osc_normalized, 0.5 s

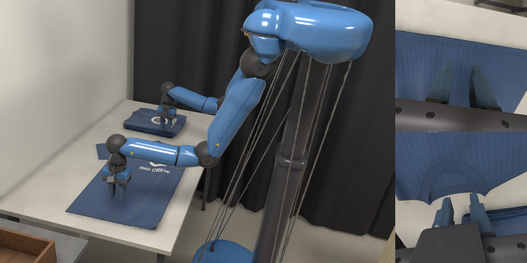R 514 -301 121, 0 0 -100, 100 1 0, 28. L 510 316 121, 0 0 -100, 100 0 0, 28. Base. Camera 62 1271 945, 15 -88 -45, -97 -22 10

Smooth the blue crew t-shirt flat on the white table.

[0.000, 0.000, -0.302, 0.000, 0.000, 0.000, 0.41, 0.001, 0.001, -0.302, 0.000, 0.000, 0.000, 0.40, 0.000, 0.000, 0.000]
